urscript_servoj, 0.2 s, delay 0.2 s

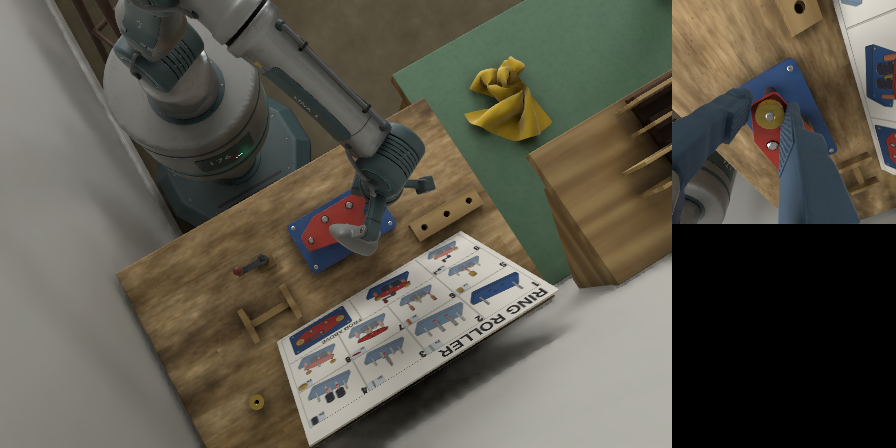R joints -24 16 103 -5 59 162, 502 185 94, 6 -6 -100, 70 -71 8, 33. Torso joints 39. Camera 633 26 1033, -15 9 -98, 52 85 0
servoj([-0.4115, 0.2835, 1.8053, -0.0927, 1.0225, 2.8282])
rq_move(161)
set_torso([0.039])

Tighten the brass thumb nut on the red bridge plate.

servoj([-0.4103, 0.2836, 1.8057, -0.0892, 1.0065, 2.6200])
rq_move(138)
